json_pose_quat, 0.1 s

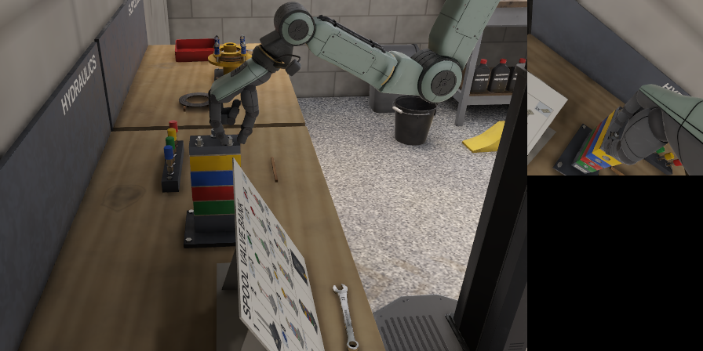R 651 77 260, 1 1 -100, 100 -1 1, 5, tips 20 39 149, 21 75 151, 8 53 90, -13 48 80. Base. Camera 676 1061 733, -8 -86 -50, -100 9 1
{"arm": {"position": [0.651, 0.077, 0.260], "rotation": [0.001, -0.711, -0.703, -0.005], "gripper": 0.005, "thumb": [0.020, 0.039, 0.149], "index": [0.021, 0.075, 0.151], "middle": [0.008, 0.053, 0.090], "ring": [-0.013, 0.048, 0.080]}, "base": [0.000, 0.000, 0.000]}

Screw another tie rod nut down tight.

{"arm": {"position": [0.650, 0.057, 0.259], "rotation": [0.002, -0.712, -0.702, -0.003], "gripper": 0.004, "index": [0.021, 0.073, 0.150]}}
